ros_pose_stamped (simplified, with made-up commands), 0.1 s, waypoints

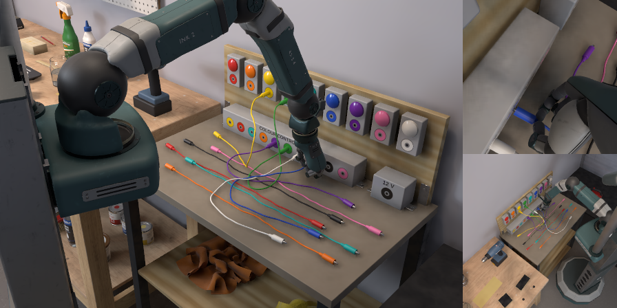R 621 194 883, 3 63 -77, 24 -76 -61, 0, tips 16 38 106, 20 53 108, 6 46 62. Base. Camera -62 -852 1656, 35 79 -51, 91 -41 -1
pose: {position: {x: 0.6206, y: 0.1941, z: 0.8826}, orientation: {x: -0.936, y: -0.106, z: -0.055, w: 0.331}}
gripper: {position: 0.0000}
thumb: {thumb_x: 0.0158, thumb_y: 0.0375, thumb_z: 0.1064}
index: {index_x: 0.0198, index_y: 0.0526, index_z: 0.1083}
middle: {middle_x: 0.0064, middle_y: 0.0456, middle_z: 0.0621}
base: {forward: 0.0000, left: 0.0000, turn_left: 0.000}

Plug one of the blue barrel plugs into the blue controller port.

pose: {position: {x: 0.6334, y: 0.1992, z: 0.8830}, orientation: {x: -0.936, y: -0.108, z: -0.057, w: 0.331}}
thumb: {thumb_x: 0.0184, thumb_y: 0.0474, thumb_z: 0.1011}
index: {index_x: 0.0209, index_y: 0.0429, index_z: 0.1027}
middle: {middle_x: 0.0064, middle_y: 0.0447, middle_z: 0.0630}
base: {forward: 0.0002, left: 0.0000, turn_left: 0.001}
